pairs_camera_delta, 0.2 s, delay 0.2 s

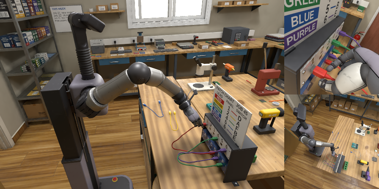R 303 155 892, 58 69 44, 10 47 -88, 10, tips 12 24 104, 13 56 105, 5 37 55, -8 35 49. Base. Camera 737, -4 -88 -47

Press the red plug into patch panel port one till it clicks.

position x=-7 y=+3 z=+0 rotation rx=+0.3 ry=+0.8 rz=-1.5 grip=+2 thumb thumb_x=+1 thumb_y=-2 thumb_z=+1 index index_x=+0 index_y=+0 index_z=+0 middle middle_x=+0 middle_y=+0 middle_z=+6 ring ring_x=+0 ring_y=-1 ring_z=+6 | base forward=+0 left=+0 turn_left=+0.0
